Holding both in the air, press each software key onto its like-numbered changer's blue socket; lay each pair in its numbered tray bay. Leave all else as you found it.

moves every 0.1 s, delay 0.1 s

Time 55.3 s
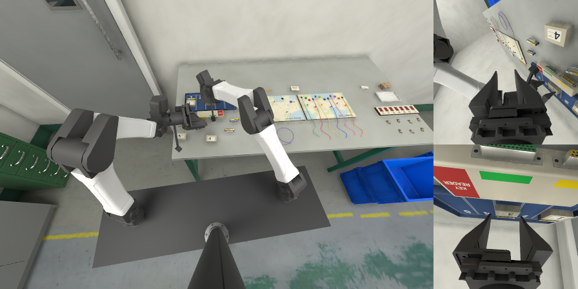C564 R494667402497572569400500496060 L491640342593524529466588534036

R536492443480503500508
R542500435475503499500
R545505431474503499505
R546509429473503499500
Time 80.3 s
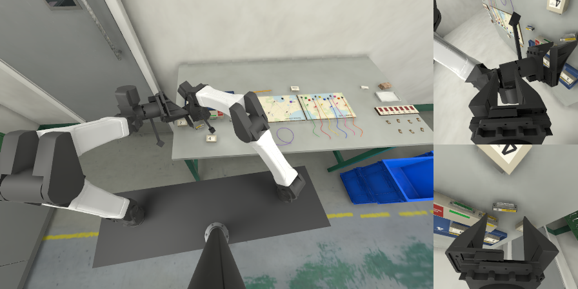C564 R477669364481593531416501446075 L471622345585523546461588527036

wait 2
R500505504500500500500
R501508507500501501500
R502516504499501500500
R504521500498501498500
R504522498
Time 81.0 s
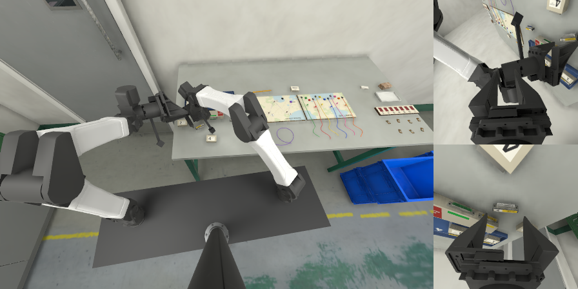C564 R477671365481593531415500447075 L471622345585523546461588527036

R505519499
R503513500
R502508500500500500460
R502506500500500500460
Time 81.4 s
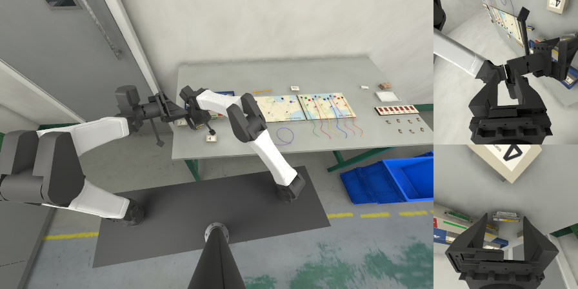C564 R478676365482594530415501447075 L471622345585523546461588527036

R503505499499500499460
R503505499499500499490
R502503499499500499490
R501495500500500500490
R501486502500501501500
R504478501500505502500
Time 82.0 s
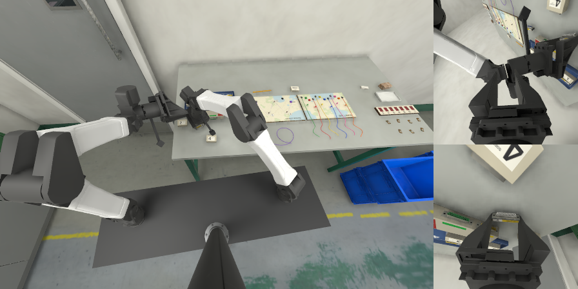C564 R477677365482593530416501447054 L471622345585523546461588527036

R508472499499510503500
R515468498498521507500
R523468496497531511500
R531471494496539513500
